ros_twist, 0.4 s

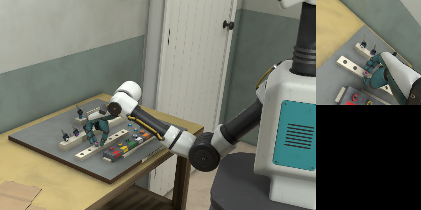R 606 -275 58, -1 0 -100, 96 -28 -1, 21, tips 15 29 124, 24 65 126, 6 65 126, -10 40 66, -21 39 60. Base. Camera 79 1024 773, 23 -90 -38, -96 -28 9

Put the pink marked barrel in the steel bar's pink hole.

twist: {linear: {x: 0.001, y: 0.002, z: -0.005}, angular: {x: 0.00, y: 0.00, z: 0.00}}
gripper: {position: 0.019}
thumb: {thumb_x: 0.000, thumb_y: 0.005, thumb_z: 0.001}
index: {index_x: 0.000, index_y: -0.009, index_z: 0.000}
middle: {middle_x: 0.000, middle_y: -0.006, middle_z: 0.000}
ring: {ring_x: 0.000, ring_y: 0.000, ring_z: 0.000}
little: {little_x: 0.000, little_y: 0.000, little_z: 0.000}
cmd_vel: {linear: {x: 0.000, y: 0.000}, angular: {z: 0.000}}
